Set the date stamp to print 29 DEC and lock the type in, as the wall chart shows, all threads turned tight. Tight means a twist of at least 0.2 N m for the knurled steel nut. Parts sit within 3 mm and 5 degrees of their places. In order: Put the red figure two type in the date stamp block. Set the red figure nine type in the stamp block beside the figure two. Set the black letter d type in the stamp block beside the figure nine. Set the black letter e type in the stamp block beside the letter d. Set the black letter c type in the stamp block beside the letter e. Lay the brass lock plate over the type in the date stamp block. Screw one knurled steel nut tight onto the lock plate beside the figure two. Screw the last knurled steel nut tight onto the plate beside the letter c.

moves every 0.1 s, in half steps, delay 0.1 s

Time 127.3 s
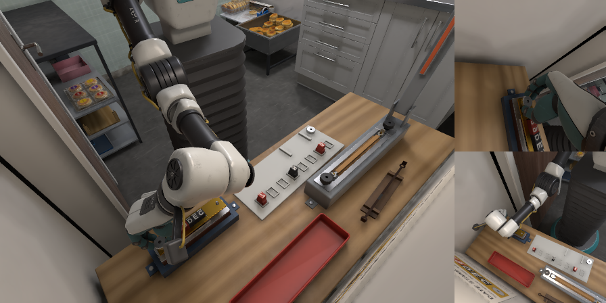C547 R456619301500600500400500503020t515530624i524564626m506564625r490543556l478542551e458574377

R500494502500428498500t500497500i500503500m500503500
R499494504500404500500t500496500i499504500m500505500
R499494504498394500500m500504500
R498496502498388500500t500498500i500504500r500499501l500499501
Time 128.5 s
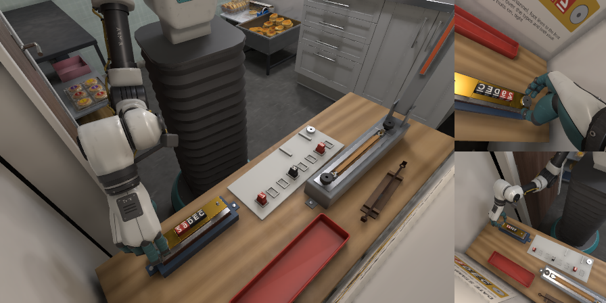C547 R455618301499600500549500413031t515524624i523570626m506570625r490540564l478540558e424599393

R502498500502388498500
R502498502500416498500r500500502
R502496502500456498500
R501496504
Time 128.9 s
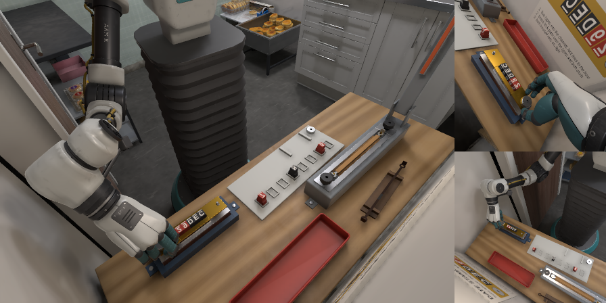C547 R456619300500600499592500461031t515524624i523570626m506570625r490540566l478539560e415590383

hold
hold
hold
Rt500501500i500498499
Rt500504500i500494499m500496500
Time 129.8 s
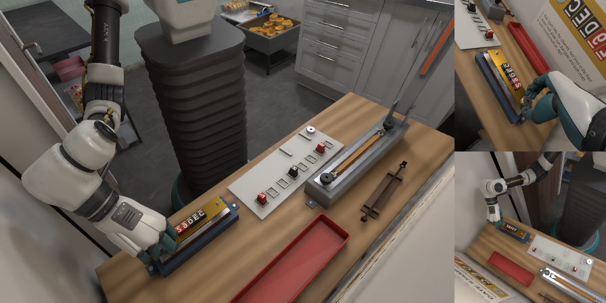C547 R456619300500600500593500463023t515528624i524565625m506566625r490540566l478539560e414589382

R500496502m500496500
Rt501503500i500498500m500499500
Rt501509498i500495499m500498498r500501498l501500498
Rt501507499i500496500m500499499r500500497
Rt500507498m500497498l501500497
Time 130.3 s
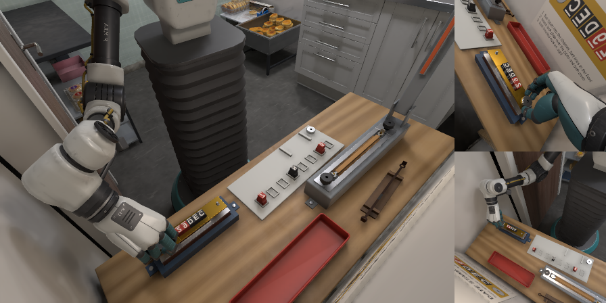C547 R456619300500600500593500463021t515529624i524566625m506564625r490540566l479539559e414589382

R501496504500526500500t500507498i499496499r500500497
R501498504500570500500t501508498m500496499r500500497l500500497
R501498504500602500500t501508498i499495498
R501496504500612500500t502509498m500496499r500500497l500500498
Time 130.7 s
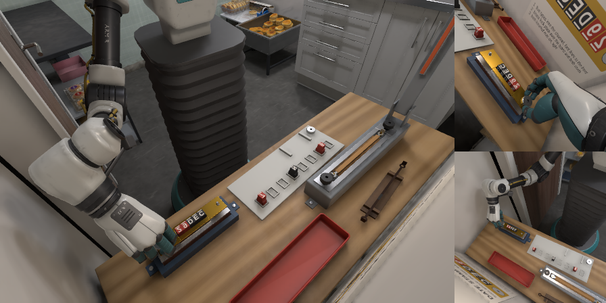C547 R455619300500600500583500444020t514530624i524565625m506564624r491540562l479539556e414592386

R503496504500614500500t502510497i499494498m500495498r500500497l500501498
R503496504500614502500t502511497m500494498l500501498
R503496504500616502500t502512497r499501497l500501498
R503496504500614502500i499493498l500501498
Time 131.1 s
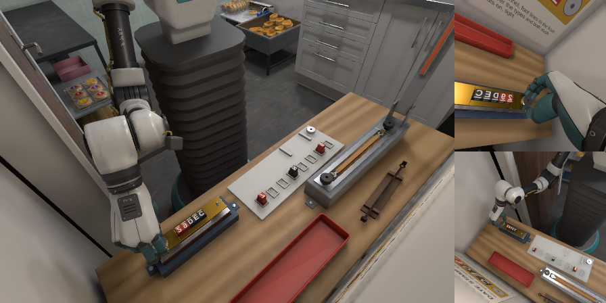C547 R455619301501600501519500402019t515530624i524565625m506564625r491540559l479540553e428600395

R503496504500616502500
R503496504501614504500r500501499l500501499
R502496502501616504500
R502496502500614502500
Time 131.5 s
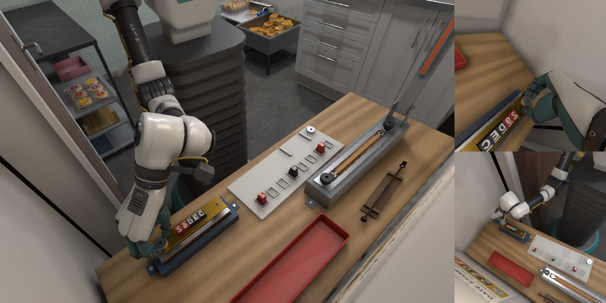C547 R456619301501600500443501418019t515530624i524565625m506564625r490541557l478541551e446596394

R502496502500608502500r500502499
R500496502500602500500
R501494504500586500500
R501494504500550500500
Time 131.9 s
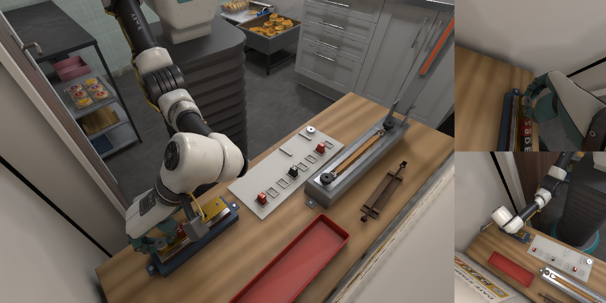C547 R456619301500600500404500472019t514530624i524565625m506564625r490542556l478542551e456581382

R499494504500518502500
hold
hold
Ri499495499m500496499
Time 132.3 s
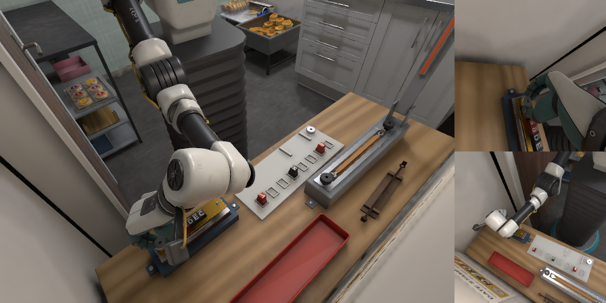C547 R456619301500600501400499503019t515530624i524564625m506563625r490543556l478542551e458574377

R500494502500492498500t501505499i499498500m500498500
R500492502500462498500t500499500i500501500m500501500
R500492502498430500500t500497500i500502500m500502500
R499494504498406500500t499496500i500504500m500504500
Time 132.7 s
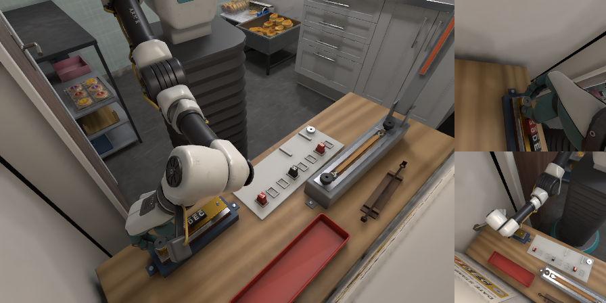C547 R456619301501600501400501493021t515529624i524565625m506564625r490543556l478542551e457577379

R499496504500394500500
R499496504500388500500t500497500m500503500
R500496502498388500500i500500499m500502500r500499502l500500503
R500496502498388500500i500499500m500502500r500498506l500499504
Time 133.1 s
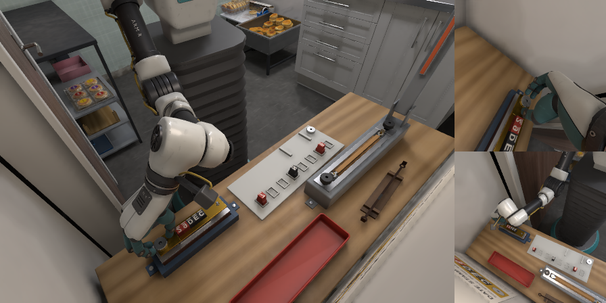C547 R456618301500600501429501429029t515525624i524569625m506568625r490543556l478542551e449593392

R500498500500388500500i500501500r500498505l501497505
R500496500500386500500i500501501r500497504l501498505
R500496502500386500500r500498503l500500503
R500496502500386498500r500499503l500500502
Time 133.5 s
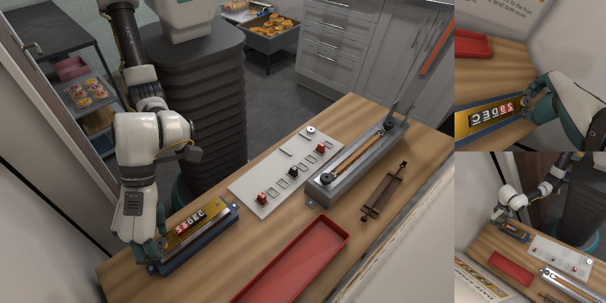C547 R455618301500600501500501400031t515524624i524570625m506570625r490540561l479539556e433599396

R500498502500386498500l500500502
R502498502500386498500r500500502
R502498502502388498500
R502498502502414498500r500501501
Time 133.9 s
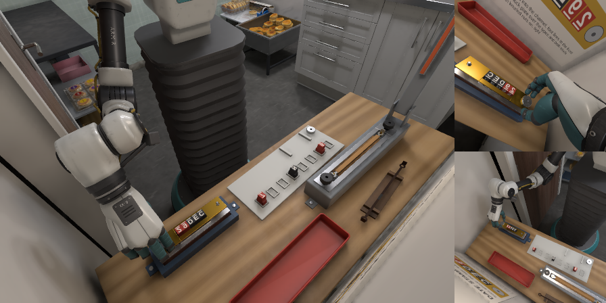C547 R455619301499600499572500431031t515524624i524570626m506570625r490539564l478539559e416595389

R500496502500456498500r500501501
hold
R499496504502498500500
hold
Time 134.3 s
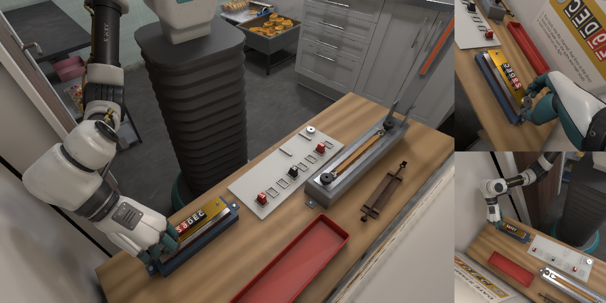C547 R456619300500600499593500463031t515524624i524570626m506570625r490540566l478539560e414589382

hold
Rt500505500i500494500m500495500
R502496502
Rt500505500i500494500m500495500
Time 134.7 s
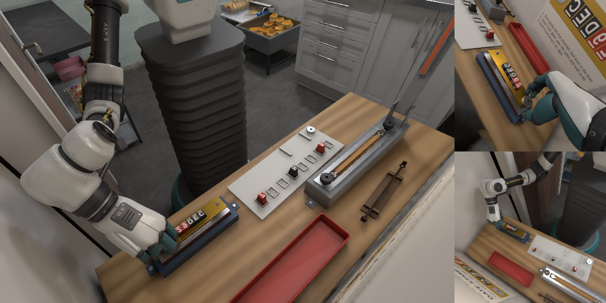C547 R455619300500600500593500464029t515524624i524569626m506569625r490540566l478539560e414589382

Rt500504500i500498500m500495500
Rt500502499i500497499m500498499
Rt501508498i499495498m500497498r500500499l501500499
Rt501513496i499492497m500494497r500500497l501500497
Rt501514496
R500496502500510500500i499492498r500500497
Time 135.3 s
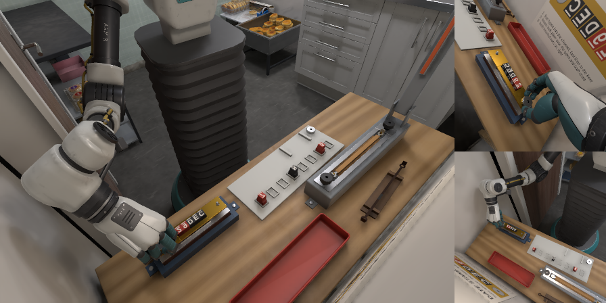C547 R456619300500600500593500463020t515529624i524564625m506565625r490540565l479539559e414589382

R501496504500548500500r500500497l501500498
R501496504500588502500m499494498l501500498
R501496504498610502500r500500497l500500498
R501496504498614500500r500500497l500500498
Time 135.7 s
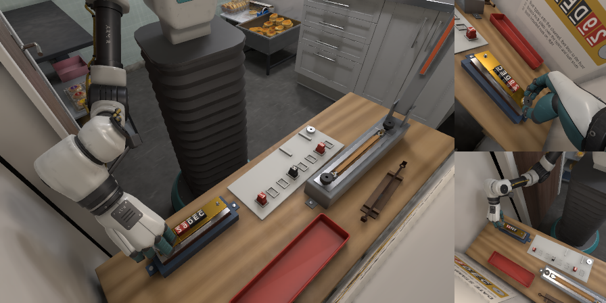C547 R456619301500600501577500437019t514530624i524564625m506564625r490540561l479539556e415593387

R501496504498614500500
R500496502500614502500t503512497r500501498l500501498
R501496504500614502500
R501496504500614502500
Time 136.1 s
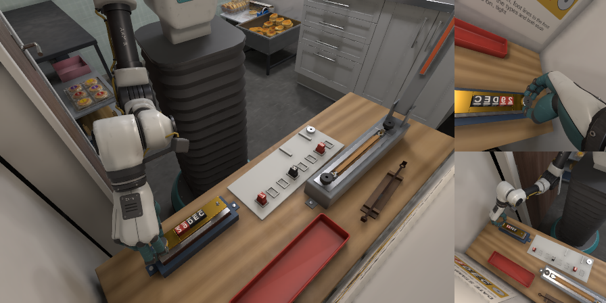C547 R456619301501600500509500400019t514530624i524564625m506564625r491540558l479540553e431600396

R501496504500612502500r499501499l500501498
R501496504502614502500
R503496504500614502500
R503496504500612502500r500501499
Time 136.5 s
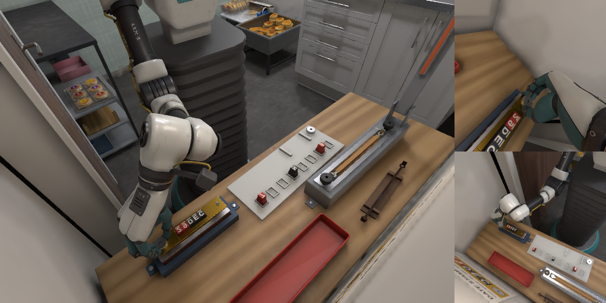C547 R456619301501600500435501424019t515530624i525564625m506564625r490541557l478541551e448594393

R503494504500606502500
R501494504500596500500
R501494504500568500500
R499494504500534500500
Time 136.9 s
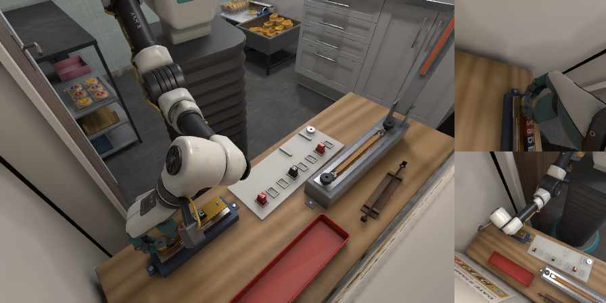C547 R456619301500600500401500488019t515530624i525564626m506564625r490542556l478541551e457579380

hold
hold
hold
R500494502500498500500t501512497m500495498r500501500
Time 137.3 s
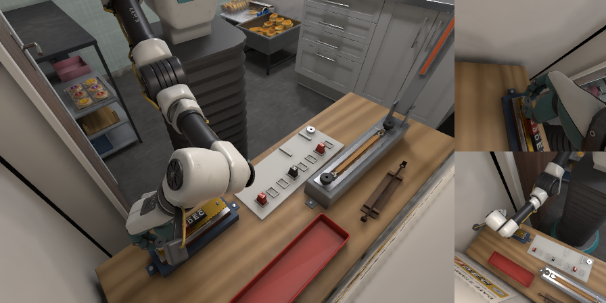C547 R456619301500600500400500503019t515530624i525564625m506564625r490542556l478541551e458574377

R500494502500492500500t500505499i499497499m500498499
R500492502500462500500t500499500i500501500m500501500r500499500
R501492504500430500500t500498500i500503500m500503500r500499500
R499492506500406500500t500496500i500505500m500505500
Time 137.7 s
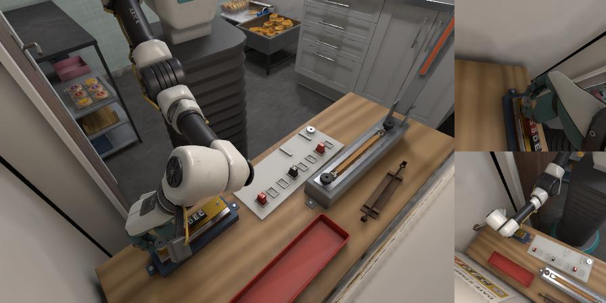C547 R456619301500600500400500493021t516529624i524565626m506564625r490542556l478541551e457577379

R499494504498394500500
R498498502498388500500
R500498502500386500500r500499502l500499503
R500498502500384500500t500499500m500501500r500499506
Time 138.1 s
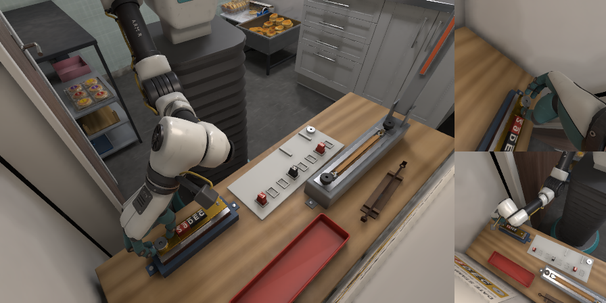C547 R456618301500600500428500430029t515525624i524569626m506569625r490542556l478541551e449593392

R500496500498386500500l500498506
R500496500498388500500i499500500
R500496502500388500500m501500500r500500502
R500496502502386498500r500500502l501500502
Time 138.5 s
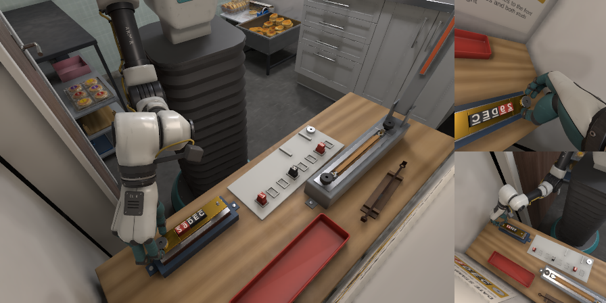C547 R456618301499600500501500400030t515524624i524570626m506570625r490541562l478539556e433600396

R500498502502384498500l501500502
R502498500500386498500r500500502
R502500502500388498500r500500502l500500502
R502498502502416498500
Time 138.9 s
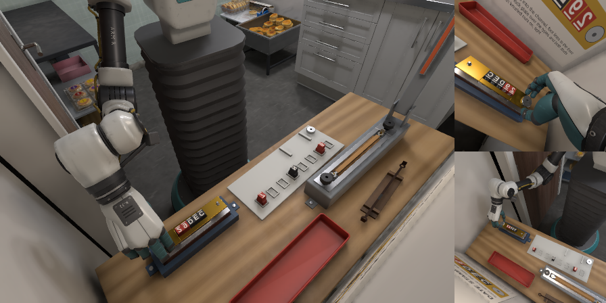C547 R456619300499600500572500431030t515524624i523570626m507570625r490540564l479539558e416595388

R500494502502458498500
hold
hold
R501498504500500500500
